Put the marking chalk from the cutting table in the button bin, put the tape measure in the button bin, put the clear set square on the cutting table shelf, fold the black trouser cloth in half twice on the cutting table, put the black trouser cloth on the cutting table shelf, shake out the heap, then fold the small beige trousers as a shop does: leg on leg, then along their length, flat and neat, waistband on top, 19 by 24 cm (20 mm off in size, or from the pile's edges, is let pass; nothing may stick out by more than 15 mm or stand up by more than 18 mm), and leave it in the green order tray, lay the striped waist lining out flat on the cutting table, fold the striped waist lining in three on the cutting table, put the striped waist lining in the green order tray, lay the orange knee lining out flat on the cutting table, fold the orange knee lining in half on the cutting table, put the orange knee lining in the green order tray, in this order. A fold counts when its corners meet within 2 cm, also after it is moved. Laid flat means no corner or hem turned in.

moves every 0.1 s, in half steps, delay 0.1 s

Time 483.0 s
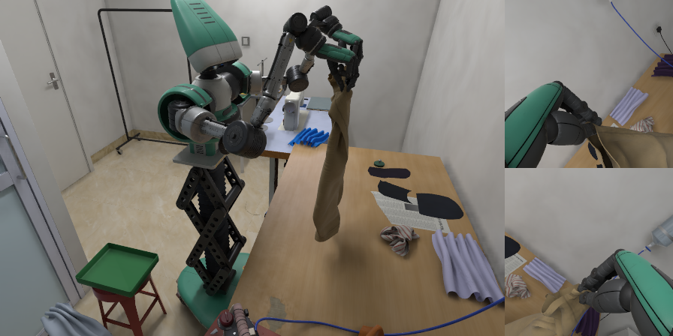C530 R565562473526596496595474485000t514540626i523551626m507552627r490543556l478542551e492591447 L588562542520597484425526561000t515458625i526452625m506451626r489457556l478459551e549592611

hold
hold
hold
hold
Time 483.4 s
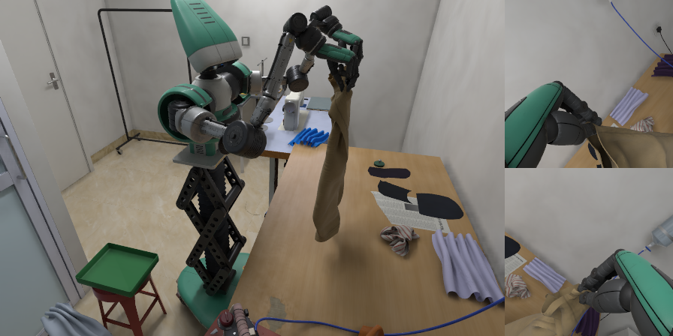C530 R565562473526596496595474485000t514540626i523551626m507552627r490543556l478542551e492591447 L588562542520597484425526561000t515458625i526452625m506451626r489457556l478459551e549592611

hold
hold
hold
hold
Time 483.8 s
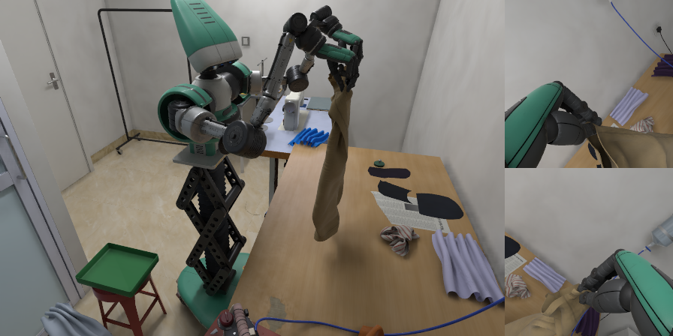C530 R565562473526596496595474485000t514540626i523551626m507552627r490543556l478542551e492591447 L588562542520597484425526561000t515458625i526452625m506451626r489457556l478459551e549592611

hold
hold
hold
hold
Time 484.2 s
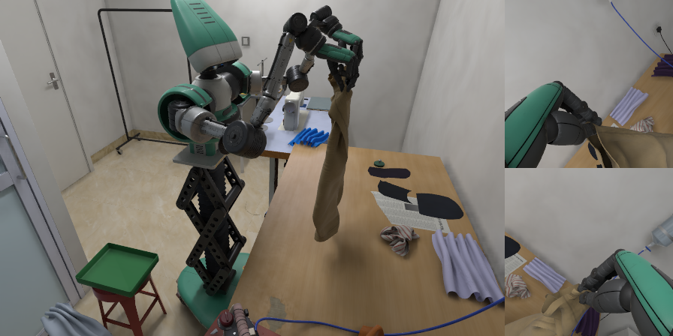C530 R565562473526596496595474485000t514540626i523551626m507552627r490543556l478542551e492591447 L588562542520597484425526561000t515458625i526452625m506451626r489457556l478459551e549592611

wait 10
B499501496
B497503488
B494506476
B490508464
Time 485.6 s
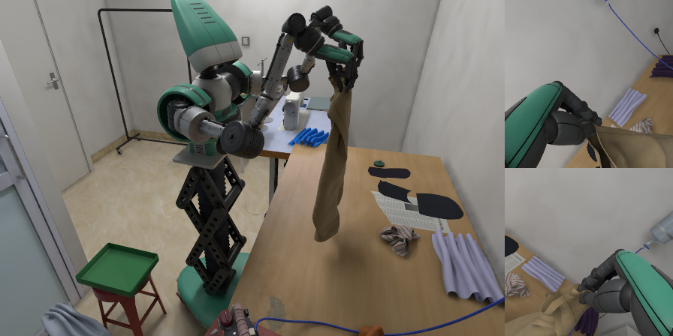C530 R564562472526597496595474484000t514540626i523551626m507552627r490543556l478542551e490591447 L588563540520597484426526562000t515458625i526452625m506451626r489457556l478459551e550592610

B487511453
B486513444
B484516436
B482517430
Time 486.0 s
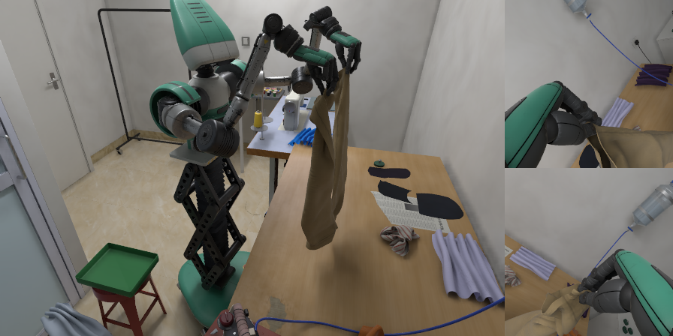C530 R546562463525596492591474469000t514540626i523551626m507552627r490543556l478542551e473591449 L581562527518597481436526573000t515458625i526452625m506451626r489457556l478459551e554592603

B481519425
B481519421
B480520420
B480519421
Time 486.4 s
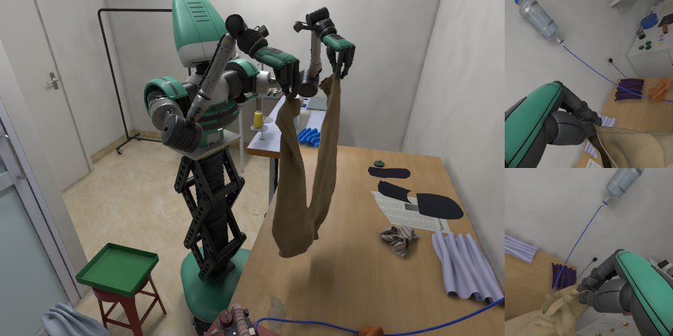C530 R520562456523596486582474450000t514540626i523551626m507552627r490543556l478542551e446591458 L568562510513597478454526585000t515458625i526452625m506451626r489457556l478459551e559592591

B481519424
B482517428
B484516433
R502500500 B485514441
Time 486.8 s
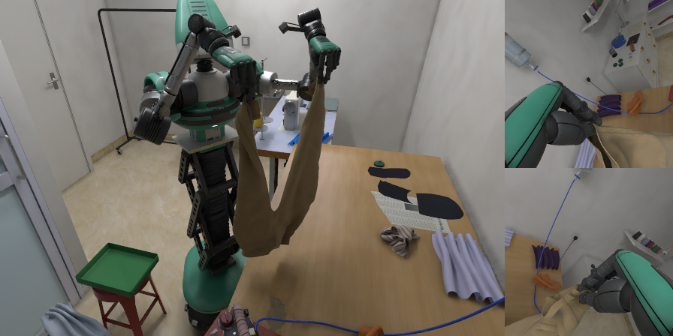C530 R493562454519596482569474433000t514540626i523551626m507552627r490543556l478542551e421591473 L551562496508597475474526593000t515458625i526452625m506451626r489457556l478459551e560592577

B487512450
B490509460
B493507471
B495504483
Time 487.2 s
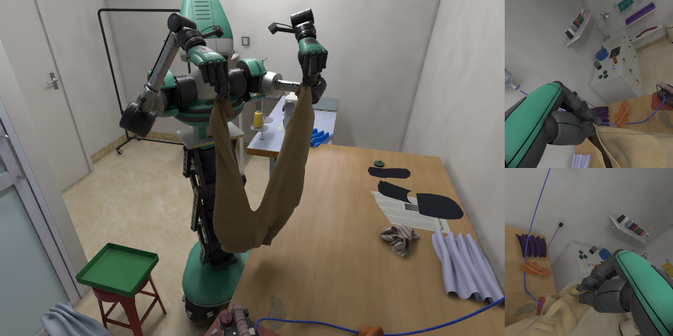C530 R476562457516596479559474424000t514540626i523551626m507552627r490543556l478542551e406591486 L540562490504597474488526596000t515458625i526452625m506451626r489457556l478459551e560592567

hold
hold
L500500498
hold
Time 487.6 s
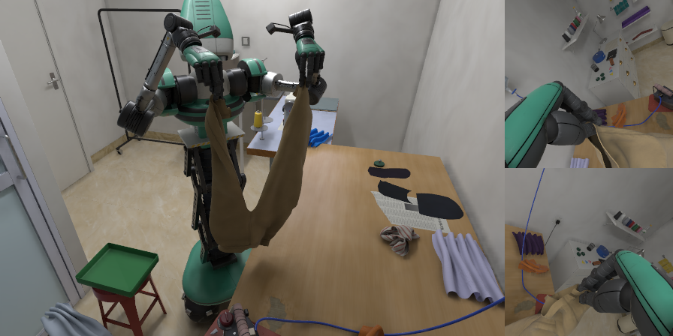C530 R474562457516596479558474423000t514540626i523551626m507552627r490543556l478542551e403591489 L538562489503597474489526596000t515458625i526452625m506451626r489457556l478459551e559592565

hold
hold
hold
R502500502 L503500494498500500500
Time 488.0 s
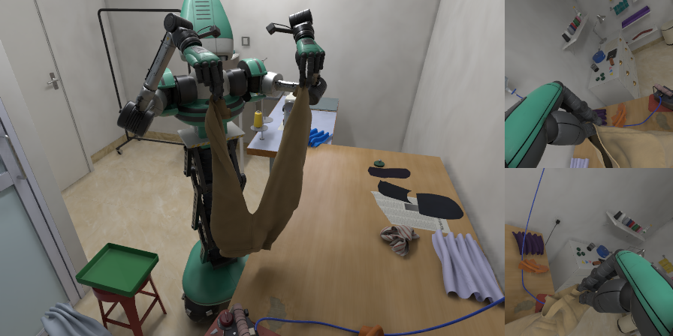C530 R474562457516596479558474423000t514540626i523551626m507552627r490543556l478542551e403591489 L538562489503597474489526596000t515458625i526452625m506451626r489457556l478459551e559592566

R506500499498498498500 L506500485496502500500
R512500499496498496500 L510500477492502499500
R514500501496498496500 L513500472490502499500
R514502503496496496500 L515502470488502499500
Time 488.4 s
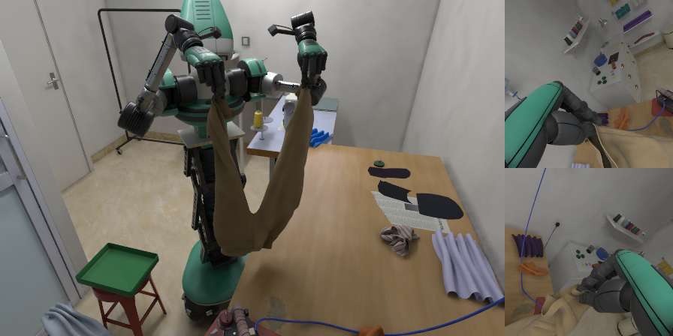C530 R475562456517596478558472424000t514540626i523551626m507552627r490543556l478542551e403592489 L539562486503596471490529595000t515458625i526452625m506451626r489457556l478459551e559593565

R514502503496496496500 L515500470488502499500
R514502503495498494500 L515500470488502499500
R516500502495498494500 L515502470488502499500
R514500501496496496500 L515502470488502499500
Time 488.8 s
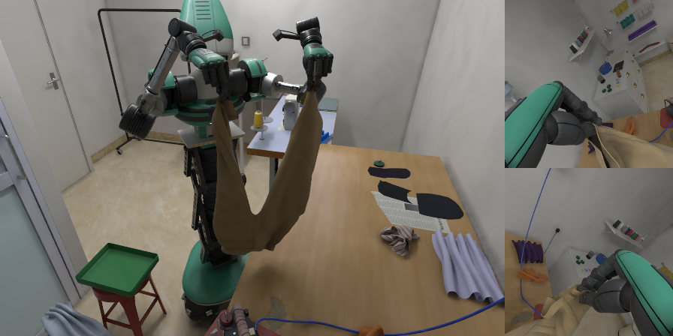C530 R479563457521594475559467426000t514540626i523551626m507552627r490543556l478542551e404594489 L543563478503593463492538592000t515458625i526452625m506451626r489457556l478459551e559595565

R514502503496496496500 L515500470488502499500
R514502503496498496500 L517500468488502499500
R516500502495498494500 L515500468488502499500
R516500500495496494500 L515502470488502499500
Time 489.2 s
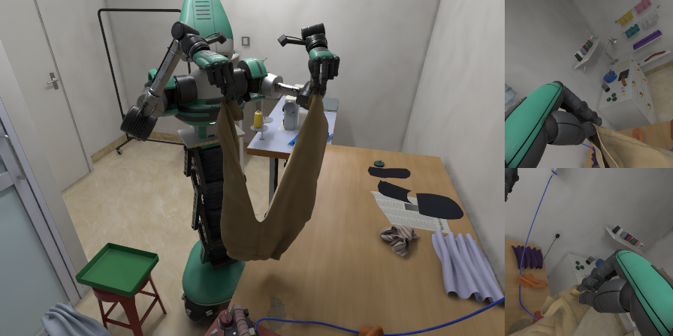C530 R482563457524593472559463428000t514540626i523551626m507552627r490543556l478542551e405595489 L546563471503589455493545589000t515458625i526452625m506451626r489457556l478459551e558597565

R514502501496496496500 L515502470488502499500
R514500501494498497500 L517502470490502499500
R514500503495498494500 L515500470490502499500
R514500503495496494500 L515500470488502499500
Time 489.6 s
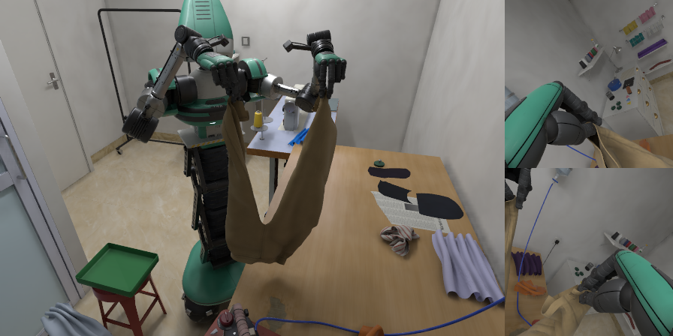C530 R486564456528591469560458431000t514540626i523551626m507552627r490543556l478542551e405597489 L550564464502586448495552585000t515458625i526452625m506451626r489457556l478459551e557599564

R514502501496496496500 L515502470488502499500
R514500501496498496500 L515502470488502499500
R514500503496498496500 L515502468488502499500
R514500503493496495500 L515502468488502499500
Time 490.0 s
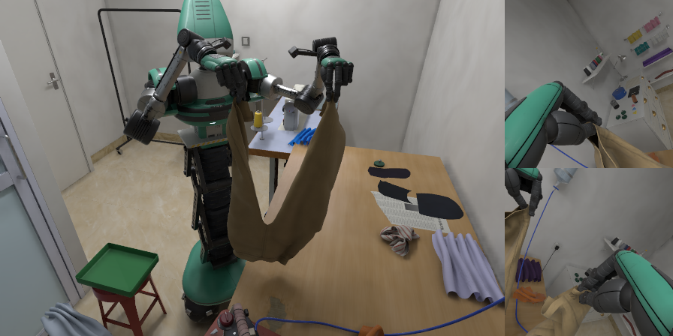C530 R489564456531589467560455434000t514540626i523551626m507552627r490543556l478542551e406598489 L553564457502581441496559581000t515458625i526452625m506451626r489457556l478459551e556601562

R514502503 L515502470488502499500
R514502501496498496500 L515500470488502499500
R516500500495498494500 L515500470488502499500
R516502502495496494500 L515500468488502499500
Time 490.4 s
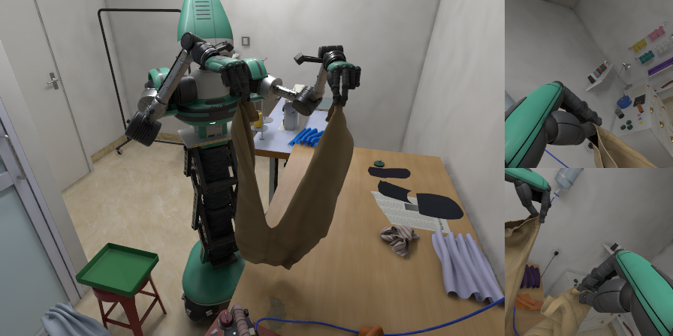C530 R493565456535587465560451437000t514540626i523551626m507552627r490543556l478542551e407600489 L556564449501576435498565576000t515458625i526452625m506451626r489457556l478459551e554602561

R514502503496496496500 L515502468488502499500
R514502501496496496500 L515500470488502499500
R514500501493498495500 L513502470488502499500
R514500503493498495500 L515502470488500499500
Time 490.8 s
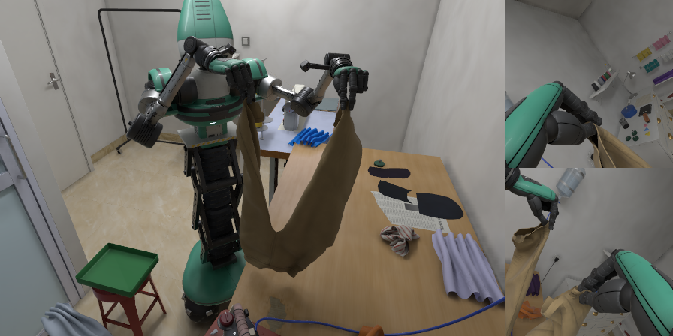C530 R496565456538585463560447440000t514540626i523551626m507552627r490543556l478542551e408602490 L559564443500571429499571571000t515458625i526452625m506451626r489457556l478459551e552602558

R514500503496496496500 L515502470490500499500
R510500501498498496500 L512500477492502499500
R506500501498498496500 L508500483494502499500
R504500502 L503500492496500498500
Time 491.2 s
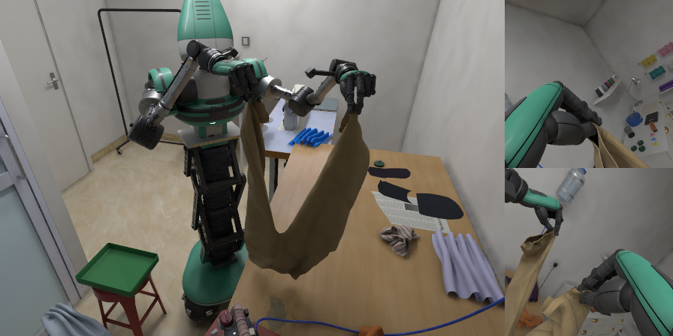C530 R499565456541582461559443443000t514540626i523551626m507552627r490543556l478542551e408603490 L562565436499565424500576565000t515458625i526452625m506452626r489457556l478459551e549601556

hold
hold
L500498502
hold
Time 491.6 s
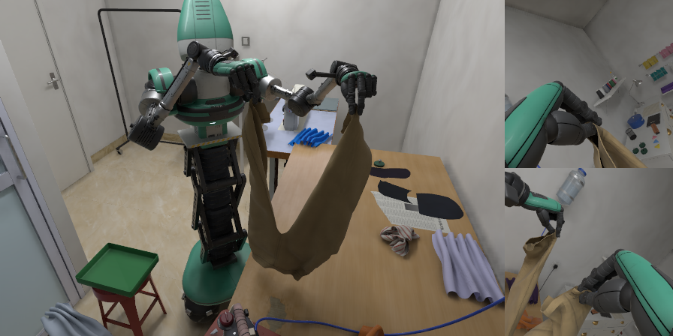C530 R499565456542582461559442444000t514540626i523551626m507552627r490543556l478542551e408604490 L562565435499564423501577564000t515458625i526452625m506452626r489457556l478459551e549600555

hold
hold
hold
hold
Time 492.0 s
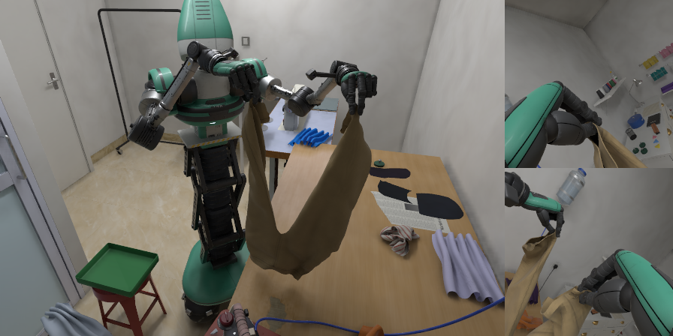C530 R499565456542582461559442444000t514540626i523551626m507552627r490543556l478542551e408604490 L563565435500564423501577564000t515458625i526452625m506452626r489457556l478459551e549600555

hold
hold
hold
hold
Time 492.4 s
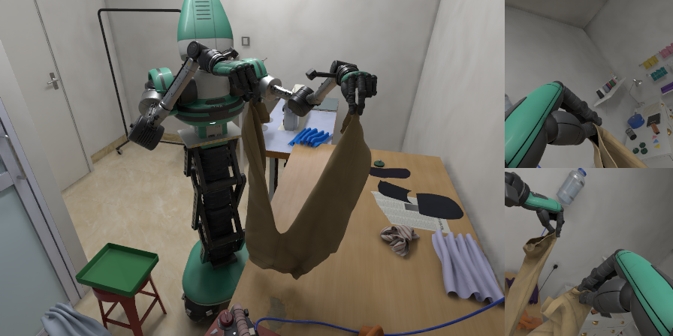C530 R499565456542582461559442444000t514540626i523551626m507552627r490543556l478542551e408604490 L563565435500564423501577564000t515458625i526452625m506452626r489457556l478459551e549600555

hold
hold
hold
hold
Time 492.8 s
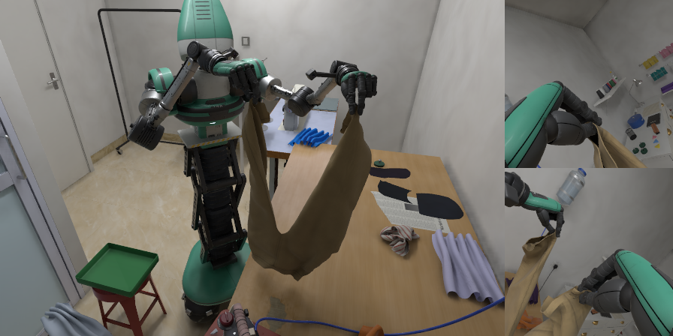C530 R499565456542582461559442444000t514540626i523551626m507552627r490543556l478542551e408604490 L563565435500564423501577564000t515458625i526452625m506452626r489457556l478459551e549600555

hold
hold
hold
hold
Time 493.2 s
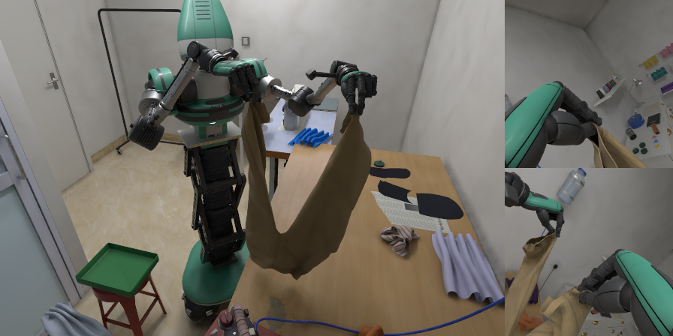C530 R499565456542582461559442444000t514540626i523551626m507552627r490543556l478542551e408604490 L563565435500564423501577564000t515458625i526452625m506452626r489457556l478459551e549600555

hold
hold
hold
hold
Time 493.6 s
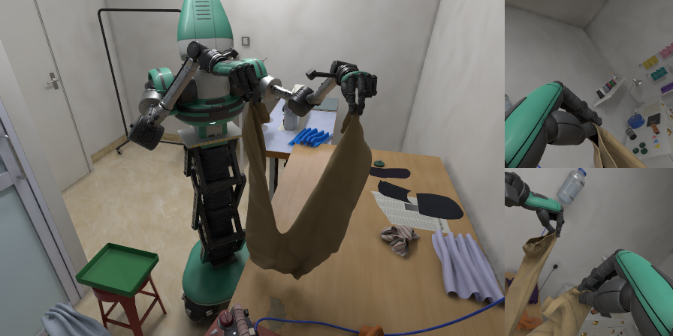C530 R499565456542582461559442444000t514540626i523551626m507552627r490543556l478542551e408604490 L563565435500564423501577564000t515458625i526452625m506452626r489457556l478459551e549600555

hold
hold
hold
hold
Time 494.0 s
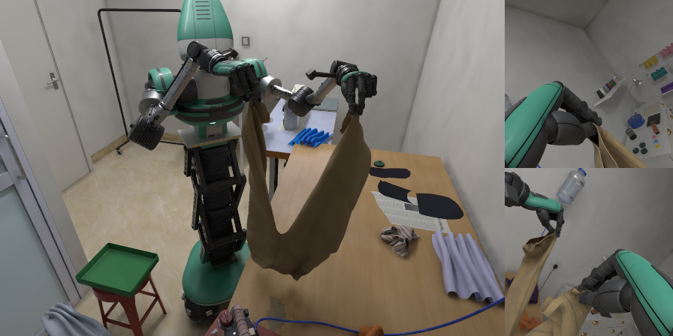C530 R499565456542582461559442444000t514540626i523551626m507552627r490543556l478542551e408604490 L563565435500564423501577564000t515458625i526452625m506452626r489457556l478459551e549600555

hold
hold
hold
hold
hold
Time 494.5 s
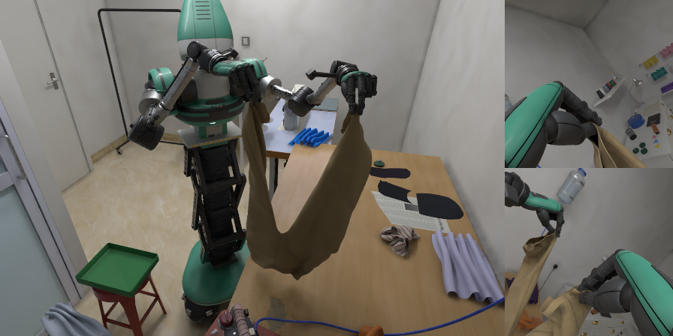C530 R499565456542582461559442444000t514540626i523551626m507552627r490543556l478542551e408604490 L563565435500564423501577564000t515458625i526452625m506452626r489457556l478459551e549600555

hold
hold
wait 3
R500500502
R504506500 L502506500
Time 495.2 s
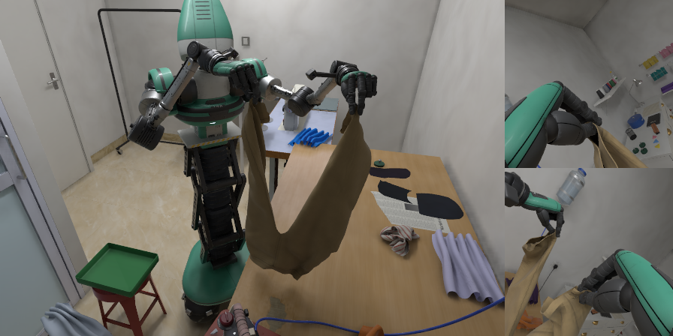C530 R499565456542582461559442444000t514540626i523551626m507552627r490543556l478542551e408604490 L563565435500564423501577564000t515458625i526452625m506452626r489457556l478459551e549600555

R512516497 L504516500
R519528494 L508528499
R527536493 L512536499
R530538495 L514538501
